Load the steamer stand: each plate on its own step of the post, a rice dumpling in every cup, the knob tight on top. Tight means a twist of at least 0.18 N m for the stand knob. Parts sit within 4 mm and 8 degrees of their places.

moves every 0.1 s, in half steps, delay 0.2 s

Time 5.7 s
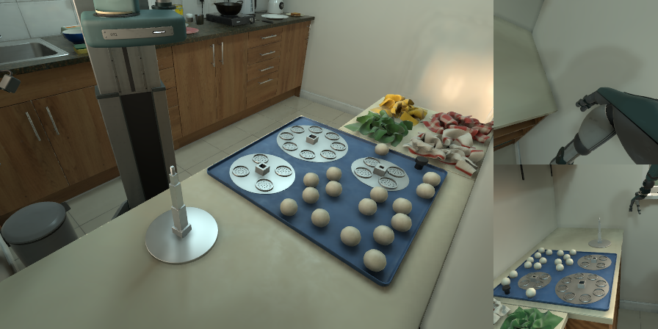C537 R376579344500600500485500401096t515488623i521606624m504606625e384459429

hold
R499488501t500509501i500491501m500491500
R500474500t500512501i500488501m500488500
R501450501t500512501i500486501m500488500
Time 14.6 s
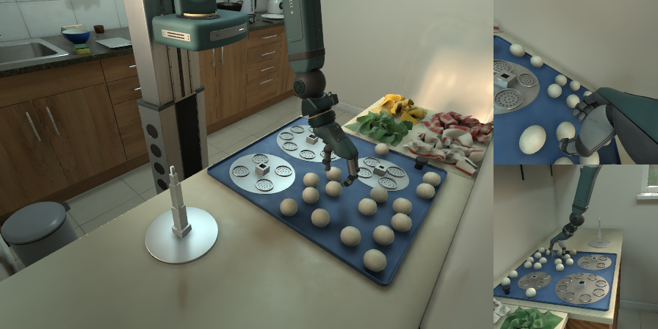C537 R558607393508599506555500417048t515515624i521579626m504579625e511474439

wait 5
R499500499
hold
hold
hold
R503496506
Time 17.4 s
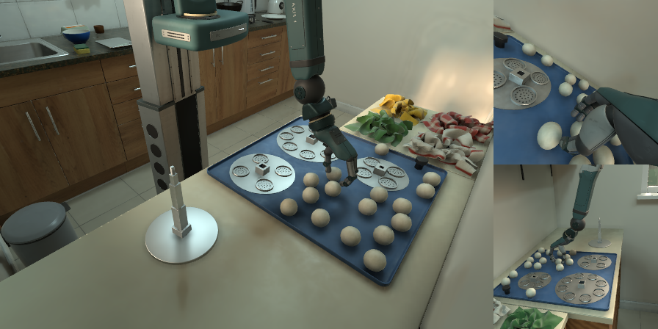C537 R560612397509599506557500418040t515520624i521574626m504574625e514478440

Rt500503500
Rt500504500i500494500
Rt500504500i500494500
R501500501t500504500i500494500
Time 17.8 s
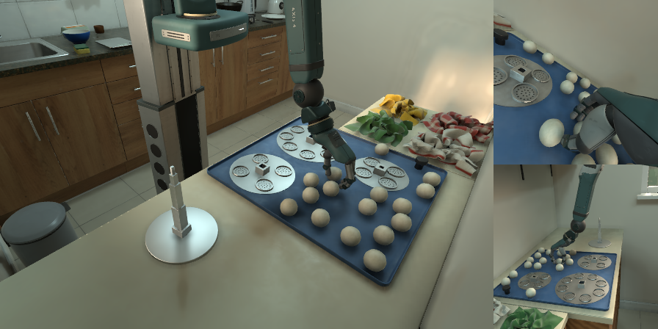C537 R560613397509599506557500418034t515523624i521568626m504576625e514479440

Rt500504500i500494500
R500500500t500504500i500494500
Rt500504500i500494500
Rt500504500i500494500
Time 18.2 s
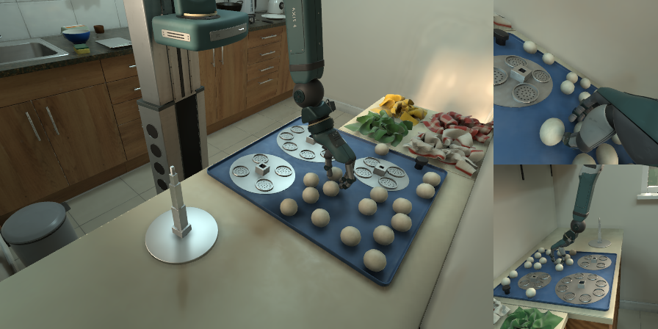C537 R560613398509599506557500418026t515527624i521561626m504576625e514479440

Rt500504500i500494499
Ri500494499
Rt500503500i500495500
R499500499t500504500
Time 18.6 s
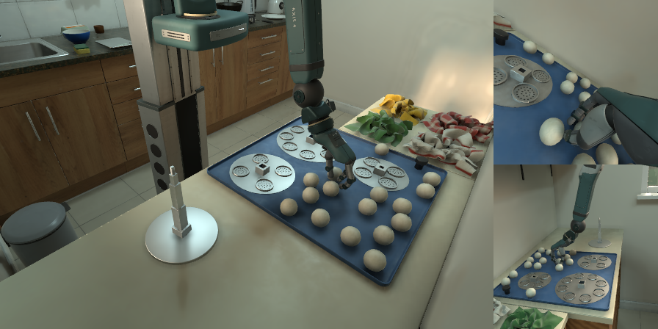C537 R560613398509599506557500418018t515532624i521553625m504576625e514479440

hold
R500500500t500504500
Rt500504500
Rt500504500
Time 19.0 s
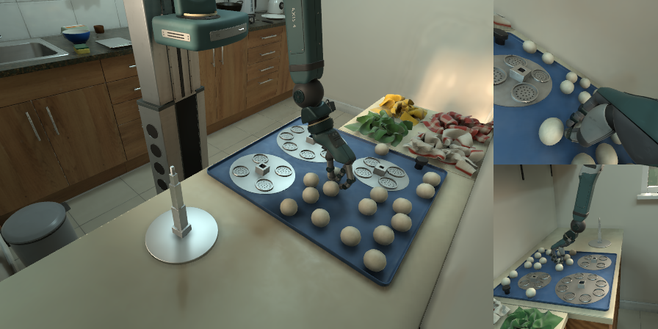C537 R560613397509599506557500418013t515535624i521550626m504576625e514479440

Rt500504500
Rt500504500
Rt500504500
Rt500501499i500498499m500499500
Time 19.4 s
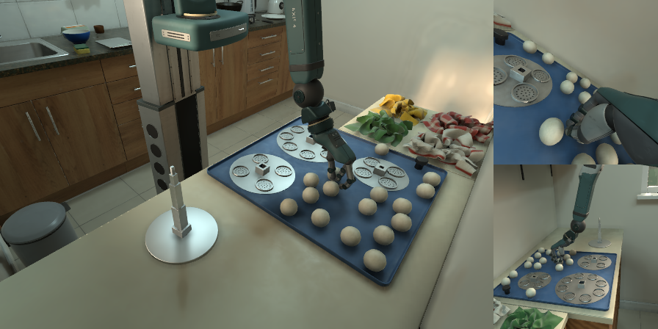C537 R560613397509599506557500418009t515539625i521551626m504576625e514479440

Rt500504499i500496499m500498500
Ri500499499m500495500
Rt500504500
Rt500503500m500495500
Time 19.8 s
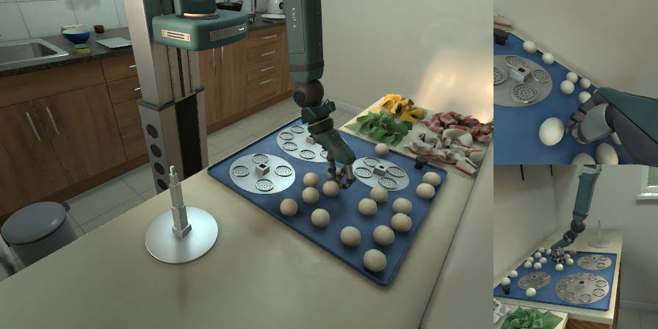C537 R560613397509599506557500418007t515540624i521551626m504574625e514479440

Rt500483500i500519501
Rt500473500i501525500m500507500
Ri500523500
Rt500485499i499514499
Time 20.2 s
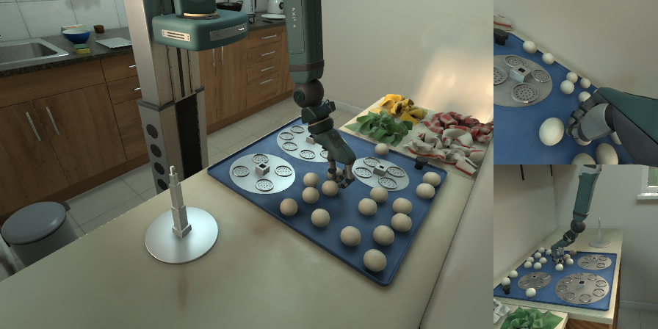C537 R560613397509599506557500418023t515530625i522565626m504571625e514479440

hold
hold
hold
hold
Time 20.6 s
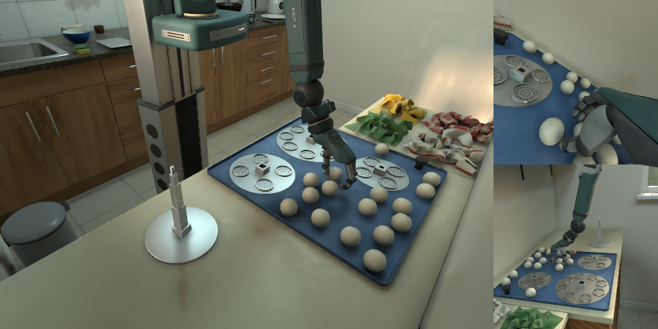C537 R560613397509599506557500418048t515515624i521579626m504578625e514479440

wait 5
R500486500
R501470499
R510460496500498500500
R526456490
R550470478500496500500
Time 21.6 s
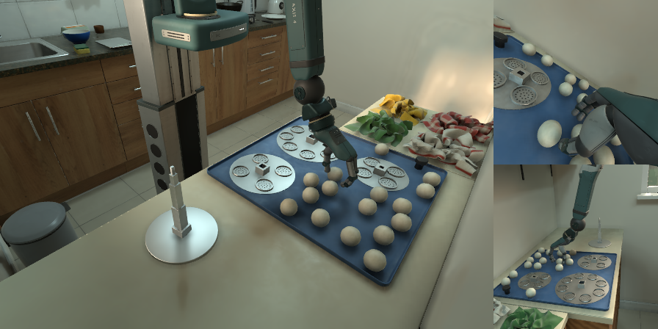C537 R560608397509599506557500418048t515515624i521579626m504578625e513474441

R572488469500494500500
R582504465501494501500
R579508465500494500500
R558510474
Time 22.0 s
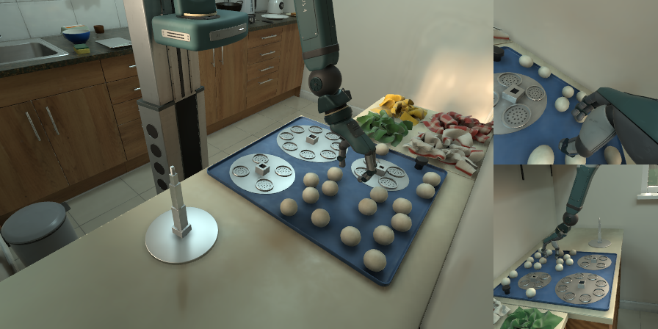C537 R573603392508599506560500420048t515515624i521579626m504578625e516478442

R536510486499498499500
R517506495
hold
hold
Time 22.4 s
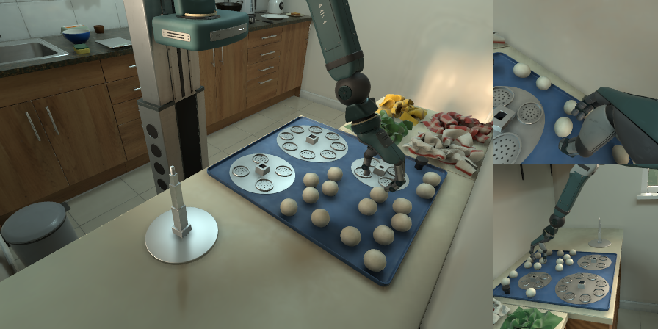C537 R584606387508599507562500422048t515515624i521579626m504578625e519485442

hold
R500500500500500500500
hold
hold
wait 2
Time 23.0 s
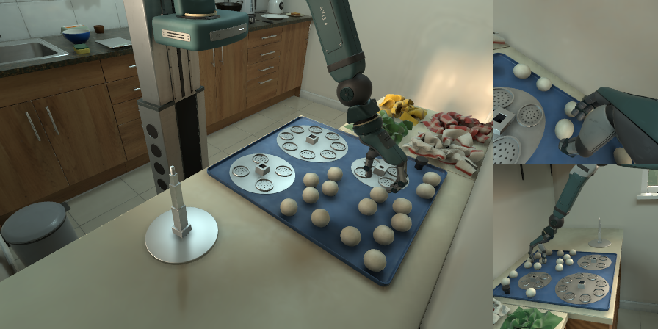C537 R584606387508599507562500422048t515515624i521579626m504578625e519485442

hold
R503512494
R507524490t500505500i500495500m500495500
R506532495
R501532499t500505500i500495500m500495500
R500520500t500504500i500494500m500495500
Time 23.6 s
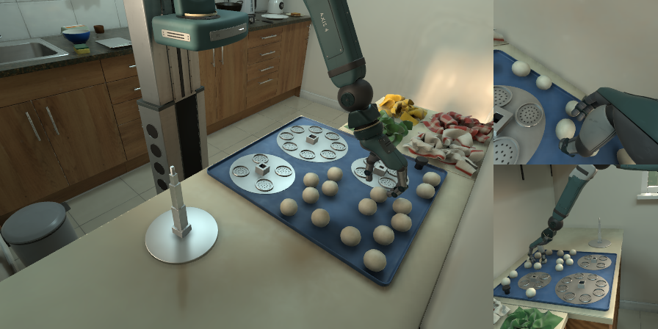C537 R585610386508599507562500422042t515518624i521575626m504575625e519490441

Rt500504500i500494500m500495500
Ri501500500m500501500
Rt500504500i500502500m500502500
Rt500501500i500497500m500499500
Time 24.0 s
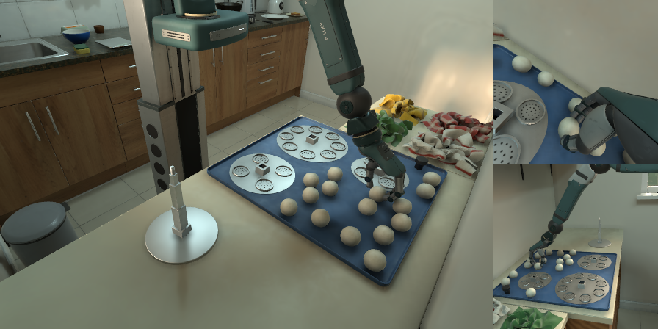C537 R585613386508599507562500422034t515522624i521571626m504571625e520492441

Rt500502499i500494499
hold
Rt500504499m500497499
Rt500502500i500499500m500499500
Rt500500501i500501500m500501500
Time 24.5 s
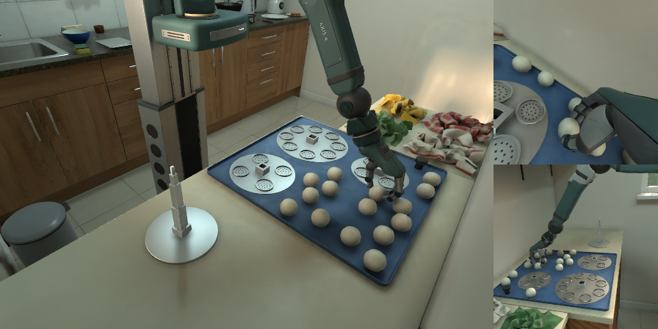C537 R585613386508599507562500422032t515522624i521569625m504570625e520492441

Rt500498500i500504500m500504500
Rt500496500i500506500m500506500
Rt500492500i500509500m500508500
Rt500494500
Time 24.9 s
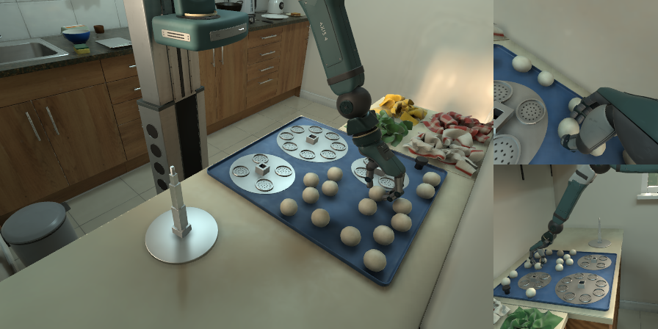C537 R585613386508599507562500422035t515521624i521571625m504572625e520492441

Ri500504500
hold
hold
hold
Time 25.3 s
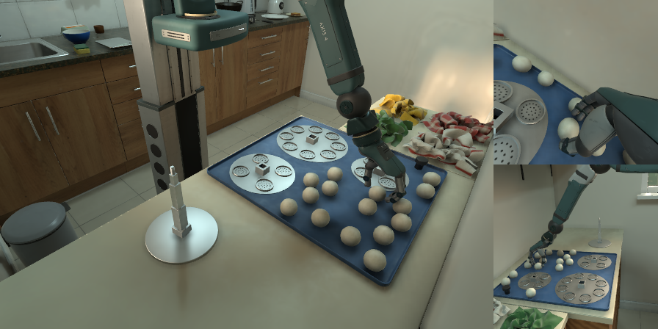C537 R585613386508599507562500422049t515515624i521579625m504579625e520492441

R500492500
R500482500
R497478500497500497500
R496478501493498495500
R496486501490498493500
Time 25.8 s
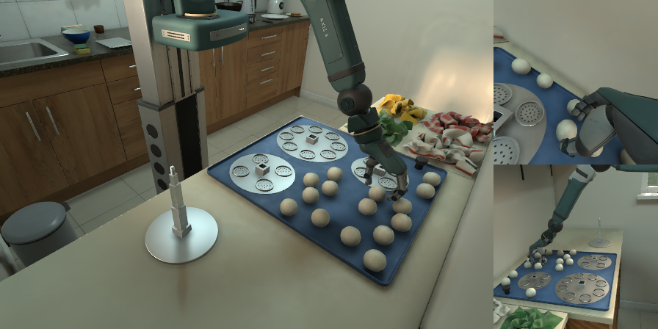C537 R585610386509599506562499422049t515515624i521579625m504579625e519489441

R498496504490498493500
R499500501
hold
hold
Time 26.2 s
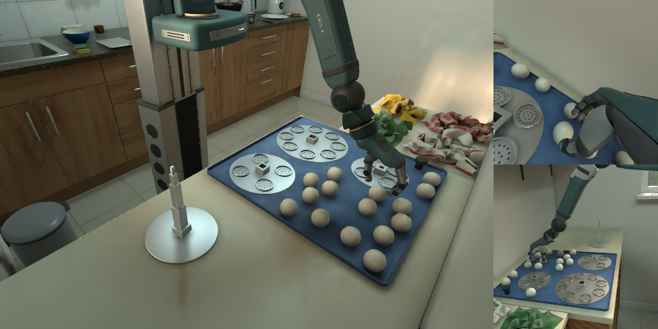C537 R584608386513599500563491423049t515515624i521579625m504579625e519487441

hold
R501514499
R503528497t500506500i500495500m500495500
R502534496
R502530496i500495500m500495500
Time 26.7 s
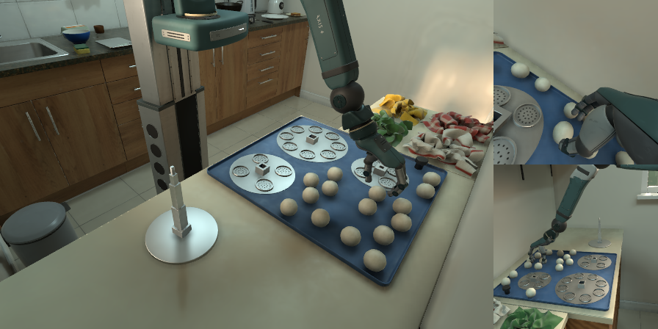C537 R584610386513599500563492423049t515515624i521579625m504579625e519490441

R500520500t500499500i500495500m500495500
Rt500498500i500495500m500495500
Ri500498500m500495500
Ri500501500m500495500
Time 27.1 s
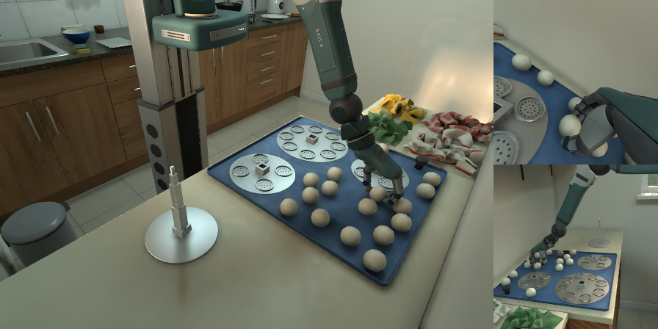C537 R585615385513599500563492423038t515519624i521573626m504572625e520494440

Rm500495500
Ri500499500m499500500
R500498500t501505499i499496499m500500499
R500484503
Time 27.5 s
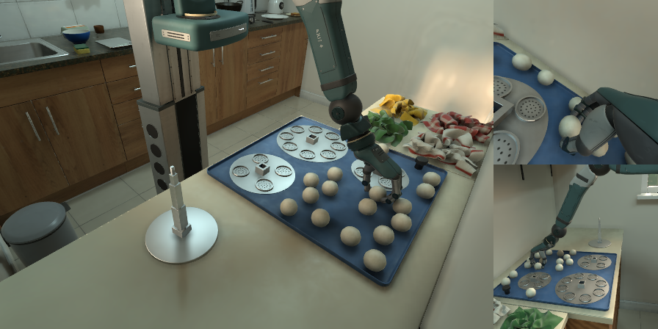C537 R585615385513599500563491423037t515517624i522573626m504567626e520494440

R498472507m500499500
R489472526500498500500i500497500
R477478549500496500500t500503500m500498500
R468486571500494500500
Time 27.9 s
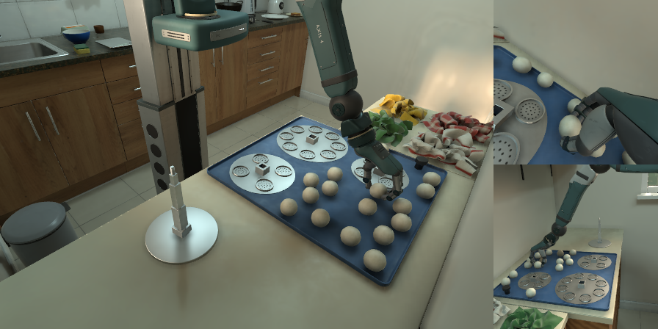C537 R584611387514599500563491423035t515520624i521571625m504568625e520488442

R461494590500492500500
R459496600500492500500
R459496600501492501500
R459496600501490501500t500504500
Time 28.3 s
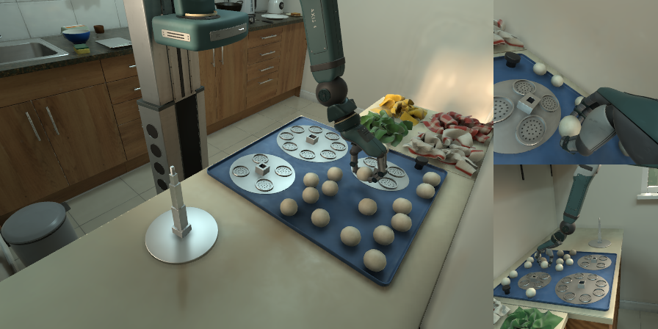C537 R577609403514599500567491426034t515519624i521570625m504567625e520478447

R459496600500490500500
R459496600500488500500
R459496600501488501500t500504499i500497499m500498499
R462496600501486501500
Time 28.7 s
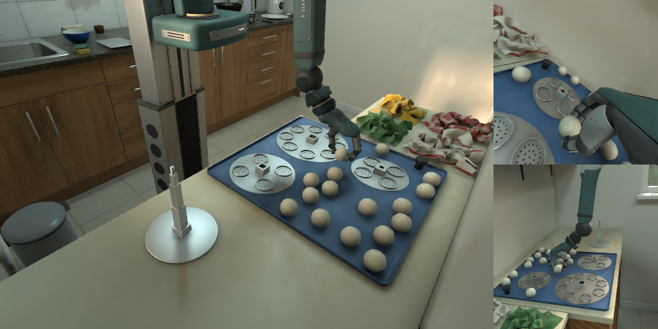C537 R567607425514599501572490431033t515520624i521570625m504567625e522472453

R461496602501484501500
R461496602501484501500
R461496602501484499500
R459496600501482499500
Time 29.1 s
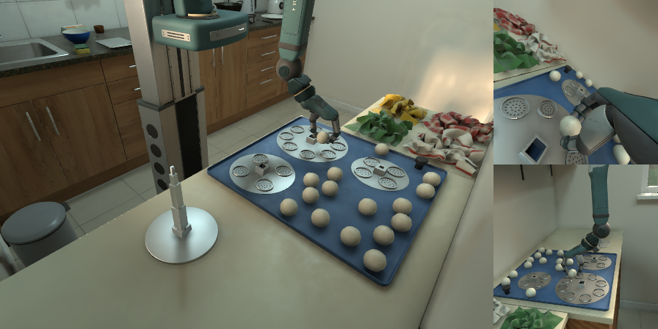C537 R558606447513599503579491440032t515520624i521569625m504566625e526469461

R462498598501480501500
R470502582501482501500
R476510563500486500500
R487522536500492500500
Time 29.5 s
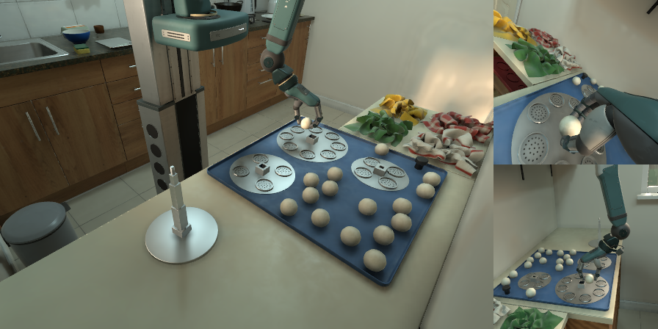C537 R549606468513599505587491452032t515520624i521569625m504566625e531470471

R495530515
R500520506
R501506501500500500500
R501500501
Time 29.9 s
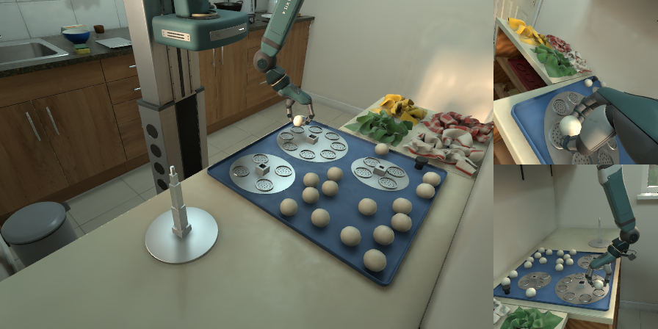C537 R546610474512599506589491456032t515521624i521569625m504566625e534476473

hold
hold
hold
hold
hold
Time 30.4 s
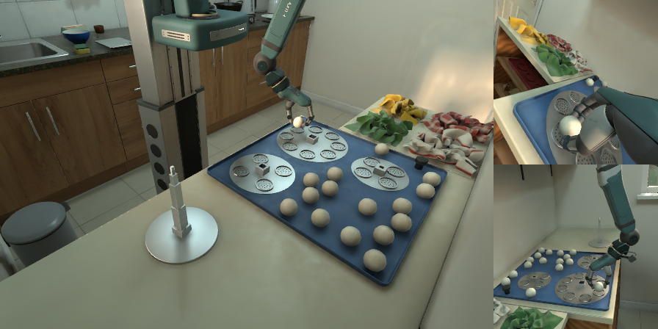C537 R547611474513599506590491456032t515521624i521569625m504566625e534476473

hold
R499504499
R499510499
R501512499
R501512499
R500512500
R500510500i500498500m500499500
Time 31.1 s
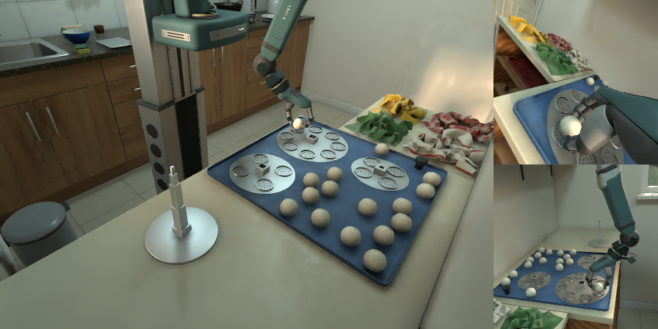C537 R547613474513599506589491456032t515521624i521569625m504566625e535479472

R500506500t500501500i500499500
R500504500t500499500i500501500m500501500
Rt500496500i500503500m500504500
Rt500494500i500506500m500506500
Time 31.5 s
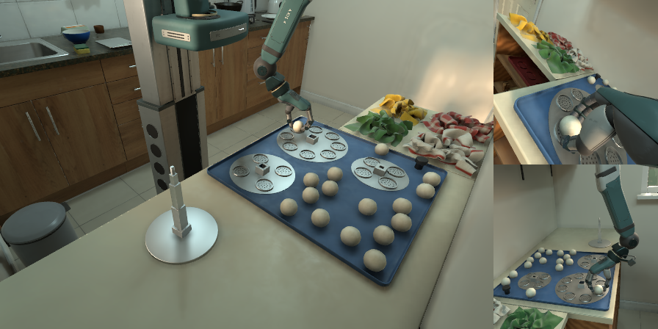C537 R547615474513599506589491456032t515521624i521569625m504566625e536480472

Rt500492500i500508500m500511500
Rt500492500
Rt500495500i500504500
Rt500501500
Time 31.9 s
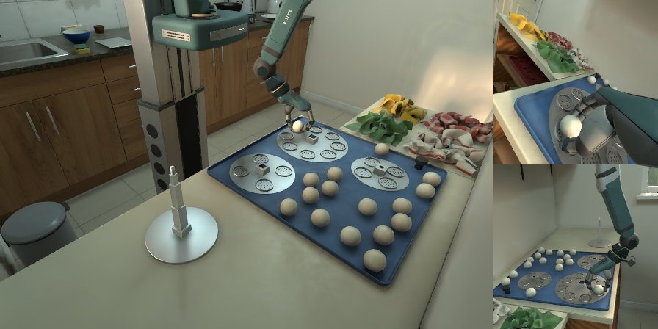C537 R547615474512599506589491456046t515514624i521576625m504574625e536481472

R500492500
R499478501
R501460499
R509446495
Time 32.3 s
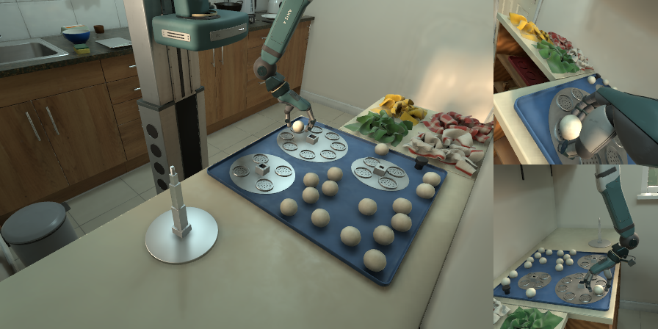C537 R547614474512599506589491456050t515513624i521578625m504578625e535478473

R530452483501502501500
R558474468503504503500
R580490456501504504500
R590498450501504504500
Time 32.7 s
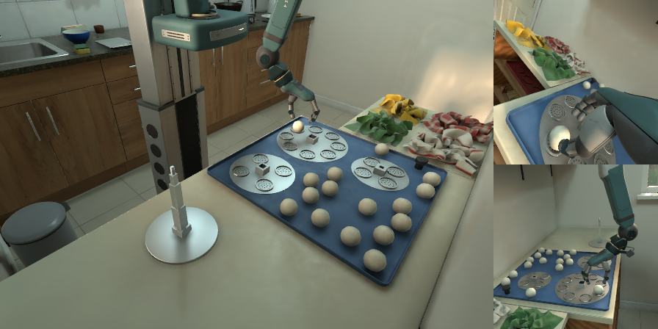C537 R551604471512599506589492455049t515514624i521578625m504578625e530467473

R591498448503504503500
R591498448503504503500
R591500448501504501500
R590500450501504501500
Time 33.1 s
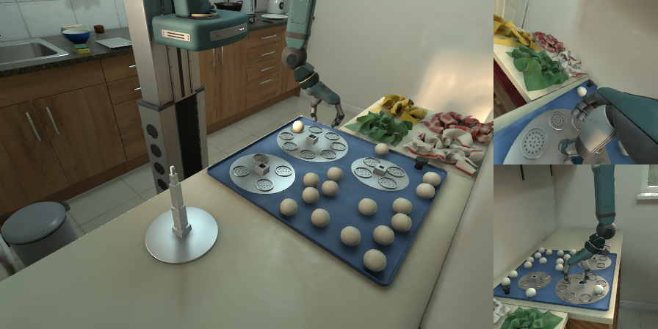C537 R571603461509599507588496452049t515514624i521578625m504578625e529466471

R590498450503504503500
R591498448
R588502448501502501500
R584512452501502501500
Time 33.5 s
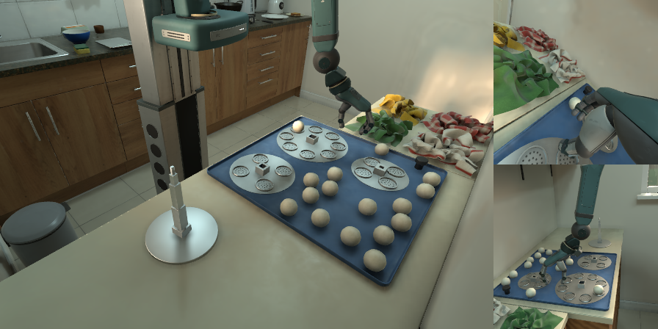C537 R591604450506599509586499449049t515514624i521578625m504578625e531471469

R568518462
R545518475
R522512485
R509506495
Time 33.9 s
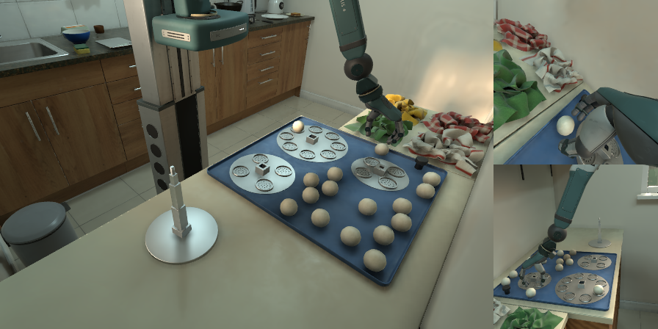C537 R608606441505599509586501448049t515514624i521578625m504578625e534482467

R501502499500500500500
hold
R499500499
R499508499
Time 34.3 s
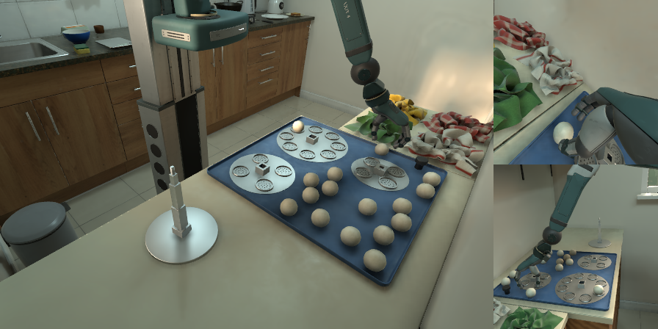C537 R610608440505599509586501448049t515514624i521578625m504578625e534483466

R499520499
R500528500t500505500i500495500m500496500
R500532500
R499526501t500505500m500496500
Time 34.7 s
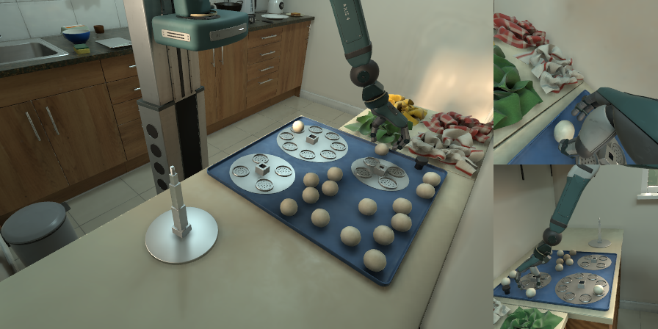C537 R610610439505599509586500448049t515514624i521578625m504578625e535486466

Rt500504500i500496500m500496500
Rt500499500i500496500m500496500
Ri500496500m500496500
Ri500501500m500496500
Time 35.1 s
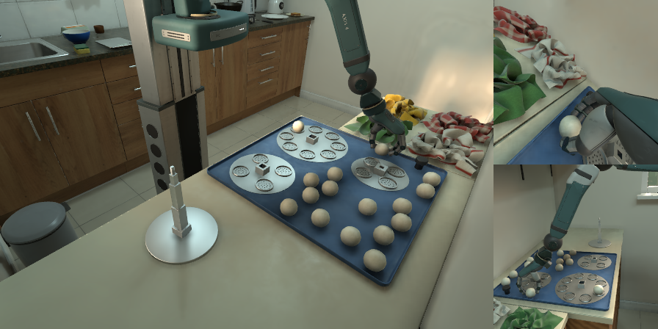C537 R610615440505599509586500448039t515519624i521572625m504573625e536489466

Rm500496500
Rm500496500
Rm500496500
Rt500503500i500499500m500501500
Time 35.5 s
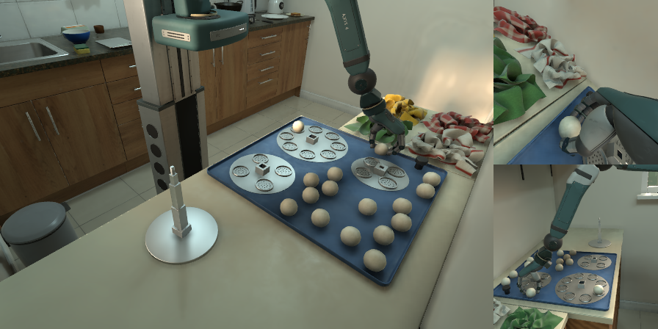C537 R610615440505599509586500448038t515517624i521572625m504568625e536489466

Rt500505500i500497500m500501500
Rm500501500
Rm500499500
Rt500504500i500498500m500497500
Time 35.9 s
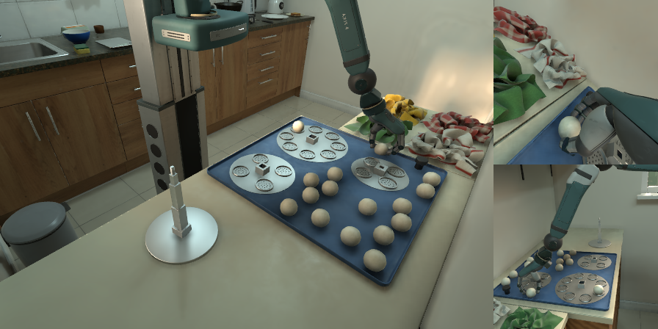C537 R609615440505599509586500448036t515519624i521571625m504569625e536489466

hold
Ri500497500
hold
R500494500
R500480500t500504499
R488472508
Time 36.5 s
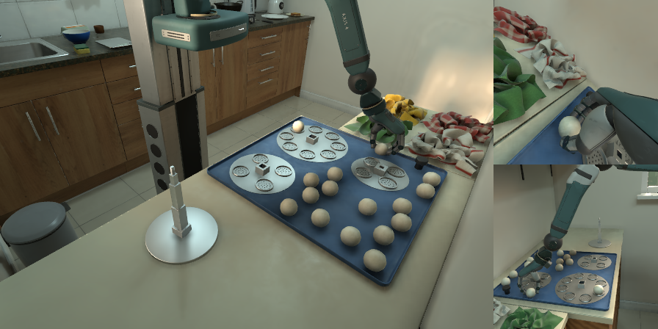C537 R610614440505599509586500448034t515519624i521570626m504567626e536488466

R469472523
R449480539500498500500
R431488553500496500500
R421492562500494500500
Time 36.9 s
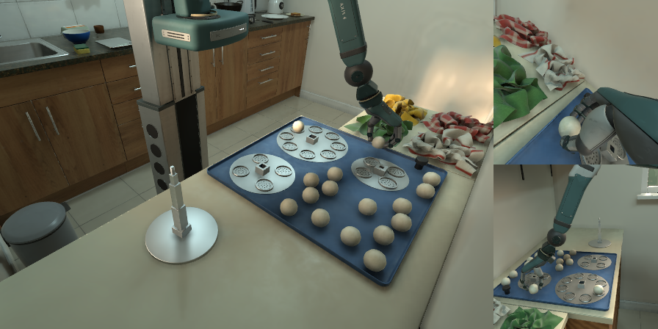C537 R603609444505599509586500449033t515520624i521570626m504567626e534480468

R418492565500494500500t500504500i500498499m500497499
R417492563501494501500
R420494563501492501500
R421494565501492501500
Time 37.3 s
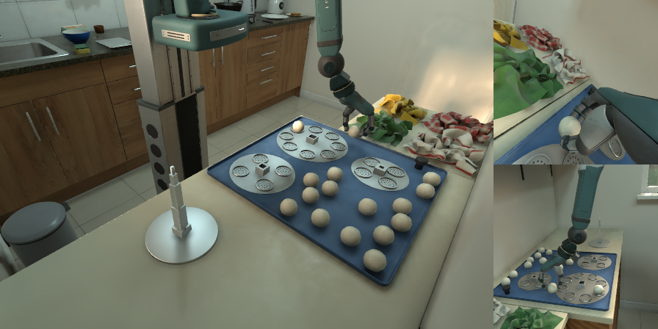C537 R585607458506599509588499453033t515520624i521569625m504567625e531471472

R420492563501492501500
R427498557501492501500
R444506546500494500500
R465516530501496501500
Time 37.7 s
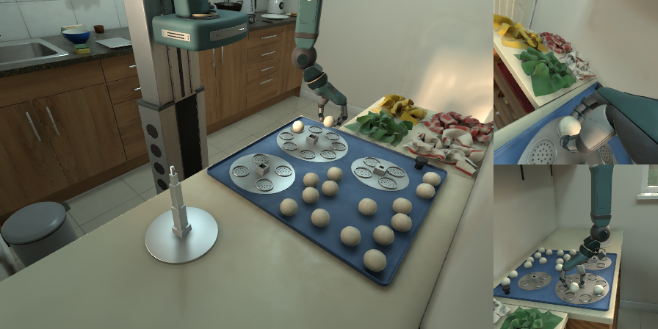C537 R568605471505599509591499458032t515520624i521569625m504567625e530466477

R485526514501498501500
R497526506
hold
hold
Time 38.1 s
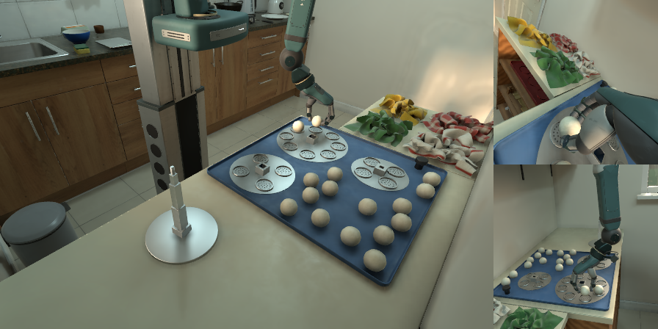C537 R563610475504599510592500460032t515521624i521569625m504567625e533470478

hold
hold
R501506501
R501512501
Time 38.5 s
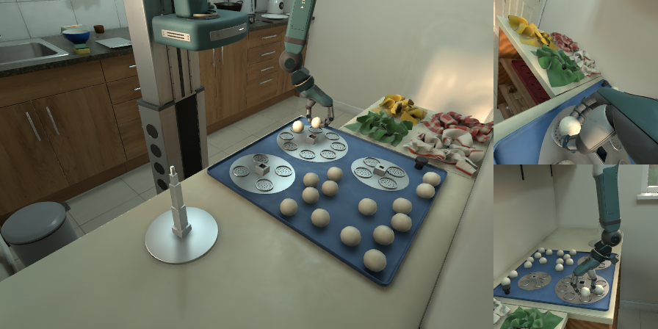C537 R563610475504599510592500460032t515521624i521569625m504567625e533470478

R501514499
R502514496
R500510497t500501500i500499500m500499500
R500504500t500499500i500501500m500501500
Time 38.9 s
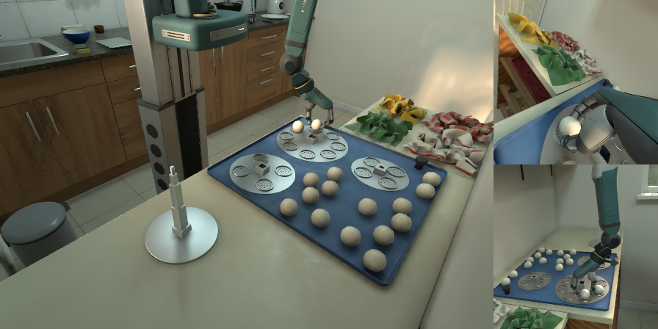C537 R564613475504599510592500460032t515521624i521569625m504567625e534473477

Rt500497500i500504500m500504500
R500500500t500495500i500506500m500506500
Rt500493500i500508500m500511500
Rt500496500
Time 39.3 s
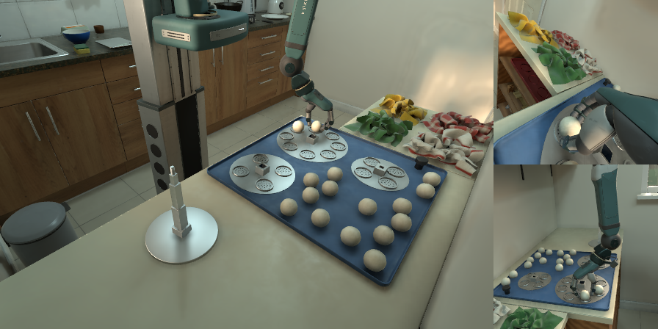C537 R564614475504599510592500460038t515518624i521572625m504570625e535474477

Rt500499500
R500498500
R500484500
R500468497
